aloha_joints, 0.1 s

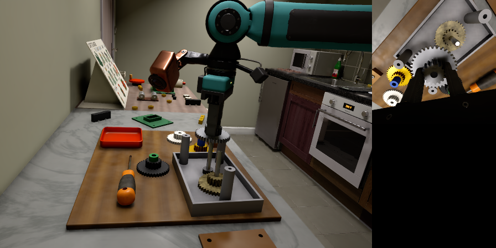R joints 5 6 87 0 87 13, 714 -56 141, 0 0 -100, 30 95 0, 34. Camera 775 509 334, 0 -95 -32, -100 -4 9
[0.085, 0.097, 1.519, -0.001, 1.524, 0.222, 0.31]

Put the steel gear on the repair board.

[0.093, 0.106, 1.505, -0.001, 1.528, 0.214, 0.00]
